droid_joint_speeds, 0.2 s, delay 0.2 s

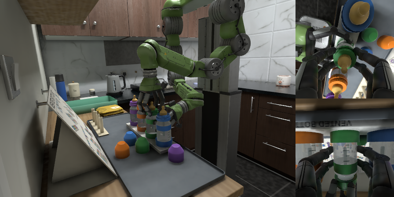R joints -70 2 5 75 80 83 159, 445 133 77, 96 -3 -28, 3 100 0, 48, tips 19 -31 146, 18 33 147, -18 33 147, -18 -31 146. L joints -10 -21 63 71 61 -149 -97, 449 133 134, 0 0 -100, 98 21 0, 37, tips 20 27 145, 18 -27 146, -18 -25 145, -18 26 146. Torso joints 830. Base. Camera 804 759 354, -46 -86 -22, -87 48 -5

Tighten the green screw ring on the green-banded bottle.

[-0.02, -0.01, 0.01, 0.01, -0.01, 0.03, -0.01, 0.72, 0.001, -0.079, 0.029, 0.000, 0.124, 0.056, 0.000, 0.122, 0.051, 0.000, -0.118, 0.048, -0.01, -0.01, 0.03, -0.01, 0.02, -0.02, 0.02, 0.81, 0.002, 0.077, 0.030, -0.005, -0.115, 0.050, -0.005, -0.100, 0.045, -0.005, 0.100, 0.045, 0.000, 0.000, 0.000, 0.00]
